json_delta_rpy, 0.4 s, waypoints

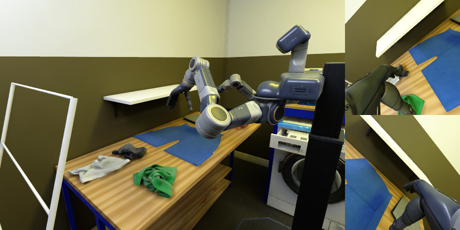R 560 -153 1073, 35 -9 -93, 94 9 34, 96, tips 15 -12 123, 21 106 124, 4 106 125, -13 107 122, -28 104 102. L 460 307 1130, 0 0 -100, -100 0 0, 96, tips 15 12 123, 21 -106 124, 4 -106 125, -13 -107 122, -28 -104 102. Base. Camera -110 1013 1354, 64 -72 -28, -75 -66 -3

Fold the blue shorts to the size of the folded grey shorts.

{"right": {"position": {"x": -66.3, "y": -24.3, "z": -109.9}, "rotation": {"roll": 5.5, "pitch": 20.2, "yaw": -3.1}, "thumb": {"thumb_x": -0.1, "thumb_y": 0.0, "thumb_z": 0.0}}, "left": {"position": {"x": -0.1, "y": 0.1, "z": -0.1}}, "base": {"forward": -0.1, "left": -0.1, "turn_left": 0.0}}
